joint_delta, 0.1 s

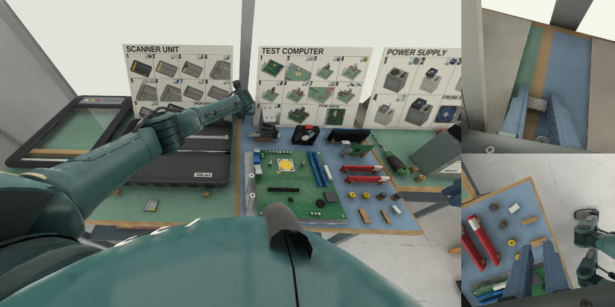R joints 103 83 -96 119 -85 96 -58, 358 -378 182, 0 0 -100, -100 -6 0, 13. L joints 67 5 -73 37 27 -54 59, 736 135 17, 65 18 -74, 23 -97 -2, 22. Torso joints 371. Base. Head 14 50. Camera 104 19 495, 62 15 -77, 24 -97 0

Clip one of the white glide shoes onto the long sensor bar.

L499509500522498488506478 B500500500 E500499
